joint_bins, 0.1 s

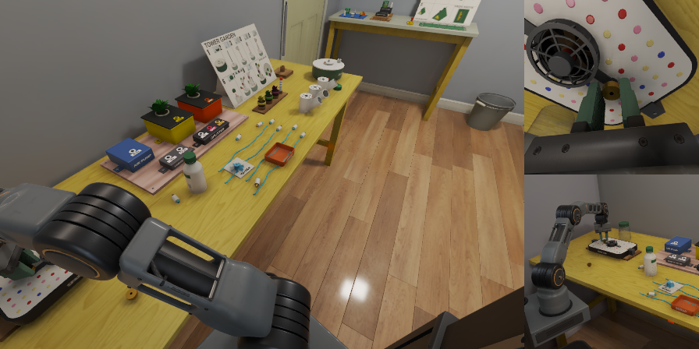R joints -31 43 64 0 72 -31, 553 292 69, 1 0 -100, -88 47 -1, 22. Torso joints 288. Base. Camera -4 106 588, 49 -53 -69, -73 -68 0

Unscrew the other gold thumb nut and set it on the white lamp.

128 128 128 128 128 83 50 128 128 128 128
